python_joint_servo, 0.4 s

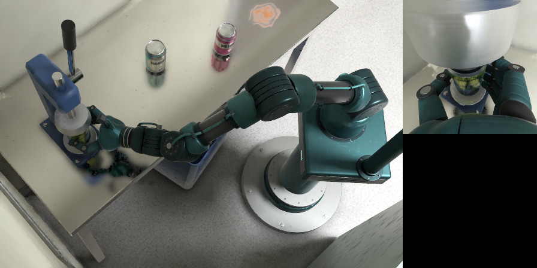R joints -24 49 82 37 -13 115, 861 159 972, 91 -24 -34, -26 -97 0, 61, tips 0 -45 144, 35 32 146, 12 34 147, -12 34 147, -35 33 147. Camera 611 726 2373, -7 -38 -92, -100 -3 8
arm.servo_j([-0.419, 0.861, 1.434, 0.653, -0.231, 2.010])
arm.gripper.move(0.061)
arm.move_thumb(0.000, -0.045, 0.144)
arm.move_index(0.035, 0.032, 0.146)
arm.move_middle(0.012, 0.034, 0.147)
arm.move_ring(-0.012, 0.034, 0.147)
arm.move_little(-0.035, 0.033, 0.147)

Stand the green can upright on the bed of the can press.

arm.servo_j([-0.419, 0.861, 1.435, 0.653, -0.232, 2.010])
arm.gripper.move(0.066)
arm.move_thumb(0.000, -0.048, 0.144)
arm.move_index(0.035, 0.035, 0.147)
arm.move_middle(0.012, 0.037, 0.147)
arm.move_ring(-0.012, 0.037, 0.147)
arm.move_little(-0.035, 0.036, 0.147)
